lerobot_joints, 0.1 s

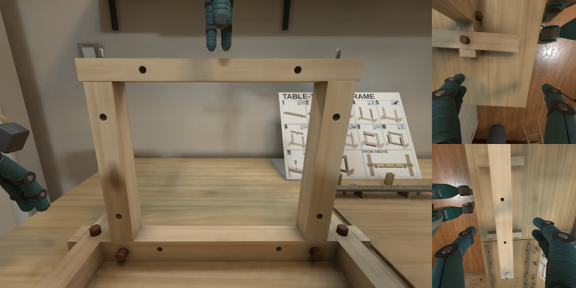R joints 122 38 -75 79 111 -99 69, 466 -5 347, 2 0 -100, 100 0 2, 99, tips 0 -58 149, 12 58 150, -12 58 150. L joints 86 83 -81 125 90 -75 61, 379 273 108, 0 0 -100, -100 -1 0, 126, tips 0 75 146, 12 -74 146, -12 -74 147. Torso joints 469. Base. Head 0 15. Camera 201 0 267, 96 0 -27, 0 -100 0
{"right_j1.pos": 121.7, "right_j2.pos": 38.3, "right_j3.pos": -74.7, "right_j4.pos": 79.2, "right_j5.pos": 111.3, "right_j6.pos": -98.9, "right_j7.pos": 69.4, "right_grip.pos": 79, "right_thumb_x.pos": 0.0, "right_thumb_y.pos": -58.2, "right_thumb_z.pos": 149.4, "right_index_x.pos": 11.5, "right_index_y.pos": 58.1, "right_index_z.pos": 150.0, "right_middle_x.pos": -11.5, "right_middle_y.pos": 57.8, "right_middle_z.pos": 149.9, "left_j1.pos": 85.9, "left_j2.pos": 82.9, "left_j3.pos": -81.0, "left_j4.pos": 124.5, "left_j5.pos": 90.1, "left_j6.pos": -74.7, "left_j7.pos": 61.0, "left_grip.pos": 100, "left_thumb_x.pos": 0.0, "left_thumb_y.pos": 75.0, "left_thumb_z.pos": 145.5, "left_index_x.pos": 11.5, "left_index_y.pos": -73.8, "left_index_z.pos": 146.5, "left_middle_x.pos": -11.5, "left_middle_y.pos": -74.0, "left_middle_z.pos": 146.9, "t1.pos": 468.8, "forward.pos": 0.0, "left.pos": 0.0, "turn_left.pos": 0.0, "pan.pos": 0.0, "tilt.pos": 15.4}

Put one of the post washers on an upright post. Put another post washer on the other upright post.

{"right_j1.pos": 121.8, "right_j2.pos": 38.3, "right_j3.pos": -74.7, "right_j4.pos": 79.2, "right_j5.pos": 111.3, "right_j6.pos": -99.0, "right_j7.pos": 69.4, "right_grip.pos": 100, "right_thumb_x.pos": 0.0, "right_thumb_y.pos": -75.0, "right_thumb_z.pos": 145.6, "right_index_x.pos": 11.5, "right_index_y.pos": 73.8, "right_index_z.pos": 146.8, "right_middle_x.pos": -11.5, "right_middle_y.pos": 73.3, "right_middle_z.pos": 147.0, "left_j1.pos": 85.9, "left_j2.pos": 83.0, "left_j3.pos": -81.0, "left_j4.pos": 124.5, "left_j5.pos": 90.1, "left_j6.pos": -74.7, "left_j7.pos": 61.0, "left_grip.pos": 100, "left_thumb_x.pos": 0.0, "left_thumb_y.pos": 74.2, "left_thumb_z.pos": 145.7, "left_index_x.pos": 11.5, "left_index_y.pos": -73.9, "left_index_z.pos": 146.8, "left_middle_x.pos": -11.5, "left_middle_y.pos": -73.8, "left_middle_z.pos": 146.8, "t1.pos": 468.8, "forward.pos": 0.0, "left.pos": 0.0, "turn_left.pos": 0.0, "pan.pos": -0.1, "tilt.pos": 15.4}
